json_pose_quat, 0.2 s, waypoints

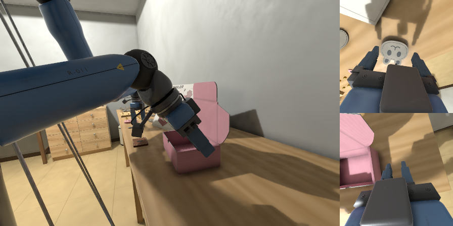R 383 -166 118, 57 -12 -81, -19 -98 0, 28. L 396 545 51, 1 -2 -100, -74 -68 1, 93. Base. Camera 178 -442 264, 41 90 -18, 90 -42 -7
{"right": {"position": [0.383, -0.166, 0.118], "rotation": [0.032, 0.947, -0.092, 0.307], "gripper": 0.028}, "left": {"position": [0.396, 0.545, 0.051], "rotation": [0.006, 0.915, -0.402, 0.007], "gripper": 0.093}, "base": [0.000, 0.000, 0.000]}

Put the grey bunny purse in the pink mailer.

{"left": {"position": [0.394, 0.555, 0.037], "rotation": [0.001, 0.912, -0.410, 0.000]}}
